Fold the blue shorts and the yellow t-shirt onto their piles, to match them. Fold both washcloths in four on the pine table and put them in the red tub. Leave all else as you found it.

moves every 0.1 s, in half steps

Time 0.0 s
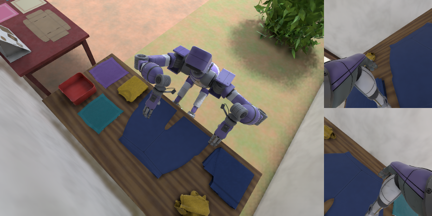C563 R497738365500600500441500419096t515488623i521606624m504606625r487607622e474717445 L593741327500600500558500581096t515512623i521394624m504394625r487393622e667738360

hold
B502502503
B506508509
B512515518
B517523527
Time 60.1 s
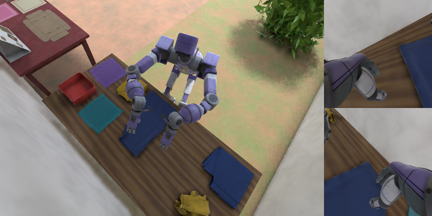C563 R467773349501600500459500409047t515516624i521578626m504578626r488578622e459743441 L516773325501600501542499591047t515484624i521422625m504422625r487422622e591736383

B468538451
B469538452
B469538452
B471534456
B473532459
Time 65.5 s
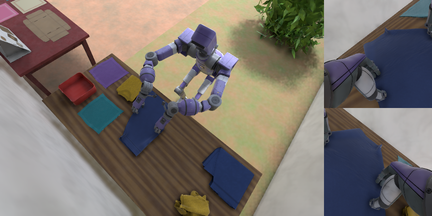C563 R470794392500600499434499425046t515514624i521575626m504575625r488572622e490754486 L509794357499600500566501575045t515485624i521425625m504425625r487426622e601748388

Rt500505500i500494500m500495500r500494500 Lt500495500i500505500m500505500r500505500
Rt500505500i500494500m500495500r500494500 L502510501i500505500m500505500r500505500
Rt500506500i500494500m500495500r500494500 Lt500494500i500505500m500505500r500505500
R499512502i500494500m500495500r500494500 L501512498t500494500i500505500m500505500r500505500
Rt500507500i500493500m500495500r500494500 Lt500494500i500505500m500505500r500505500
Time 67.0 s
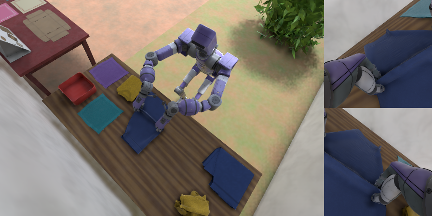C563 R470794392500600499434499425014t515526626i521555627m504556626r487547622e490754486 L509794357499600500566501575012t515471626i521444627m504443626r487448622e601748388

Ri500496498m500493499 Lt500497499i500504499m500506500r500506499
R499512502m500493499 L502512501m500507499
Rt500504499m500493499 L502512501m500507499
Rt501517496i499491497m501496497 Lt501494499i500502499m500505499
Rt503530491i498484494m501494495 Lt502481495i499510497m501504497
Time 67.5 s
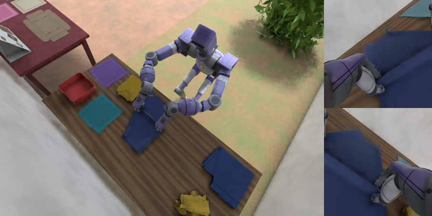C563 R470794392500600499434499425010t515527625i521552626m504551626r488547622e490754486 L509793357499600500567501575009t515472625i521446626m503449626r487452622e601748388

Rt504539485i498479491m501491494 Lt503469489i498517493m501507495
R498510499502502501500i499479490 Lt505461483i498521490m501510494
Ri500478490
Rt504534485m502489495 Li500520490
Ri498477490 Li499521490
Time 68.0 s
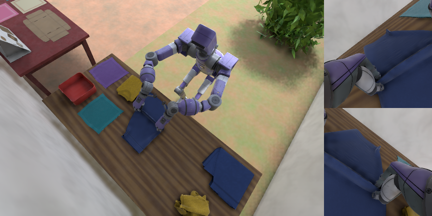C563 R470793392500600499434499425005t516532624i521552626m505552625r487548622e490754486 L509794357499600500567500575004t515468625i521448626m503449625r487451622e601748388

Rt504535485i498477489m501488495 Lt505463483m502510495
hold
Rt503536484i497477489m500488494
Rm503487494 Lm500511495
Rt504537484
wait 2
L500512500
R497512503
hold
Rm503487493
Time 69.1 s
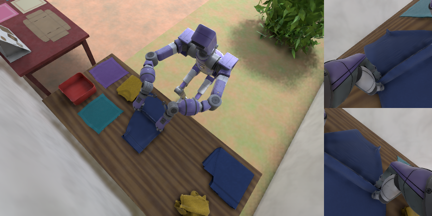C563 R470793392500600499434499425004t516531625i521551626m502551626r487548622e490754486 L509794357499600500566501575004t515468625i522448626m506450625r487451622e601748388

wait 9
R497498503500500500500 L500498500500500500500
R497484503 L500482500498500501500
R498466501497500503500 L499464498
R500448500496500505500 L501448498495500503500
R500442500496500505500i497476488 L500442500494500505500i497522490
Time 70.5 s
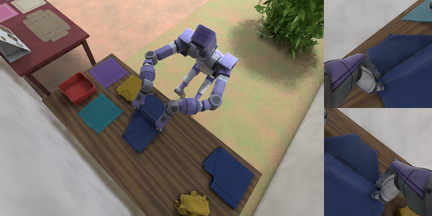C563 R469787392498600497434497425004t516532625i521551626m502551627r487548622e489751487 L509787357498600498567503575004t515468625i522448626m506449626r487451622e601745387

R498442499497500503500 L500442500494498505500
R498446499495500503500 L498444499494500505500
R498448499494500505500 L498448499495500503500t504462483e502472501
R498458499 L498456499497500503500m499511494e504474501
R500470500499500502500 L500470500
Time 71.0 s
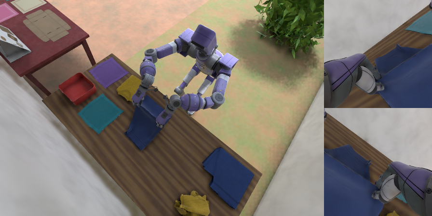C563 R469772392494600494434491425004t516532625i521552626m502551627r487548622e489745487 L509772357494600493566509575004t515468625i521448626m504449626r487451622e602738387

R500484500 L501484498i497523489m500512494
L500496500t504461482
R500500500
hold
hold
R499484498497500503500 L499484498497500503500m503512494
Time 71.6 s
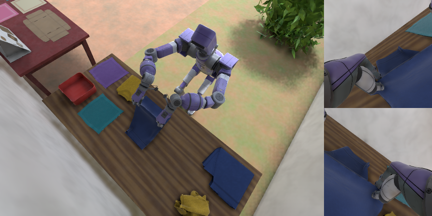C563 R469770392494600494434491425004t516532625i521552626m502551627r487548622e489744486 L509770357494600493566509575003t515467625i522448626m502450626r487451622e602737387

R499464498494500505500 L499464498494500505500
R497444497492500506500e499472504 L497446497492500506500t504461482
R495436496491500508500 L495434494491500508500
R493430494489500507500 L493430494491500508500
R492430491489500507500t503537483 L494430492491500508500
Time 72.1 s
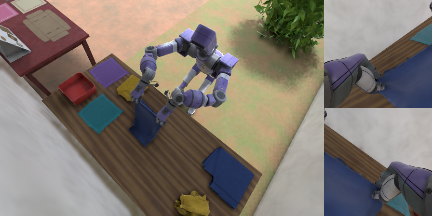C563 R468756390488598486435482426004t516532625i522552626m502551627r487548622e489738486 L507756355488598486565518574003t517468625i522448626m509450626r487452622e602732388

R492430491491500510500 L492432491491500508500
R492430491491500510500 L490430491489500509500
R490430491489500509500 L491430489489500509500
R489432488489500509500e507468496 L491432489489500509500e495468509
R487432486488500511500 L489432486488500511500e493466510
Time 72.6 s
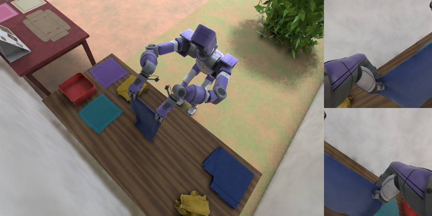C563 R465737387480595477437470429004t516533625i522552626m502551627r487548622e491730484 L504737352480595477563530571003t517467625i522448626m508450626r487452622e600725390

R487434486488500511500 L487434486488500511500
R486434485488500511500 L486434483488500511500
R486436485488500511500 L484436485489500509500
R489448486489500507500 L487450486491500508500
R491466489493500504500 L492464491492500506500
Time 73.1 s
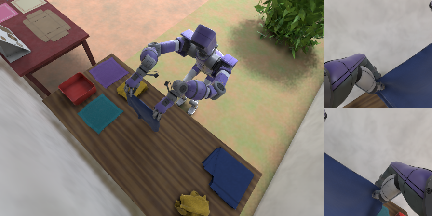C563 R461720383472591468440458432004t516533624i522552626m502551627r487548622e495723481 L501720347472591468560542568003t517467625i522448626m509450627r487452622e596718394

R495482494 L497482495
R498494499499500504500 L499494498
hold
hold
hold
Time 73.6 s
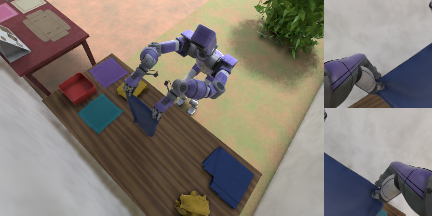C563 R460718382470589467441455433004t516533624i522552626m502551627r487548622e496722480 L500718347471590467560544567003t517467625i522448626m509449627r487452622e595718395

hold
hold
hold
hold
hold
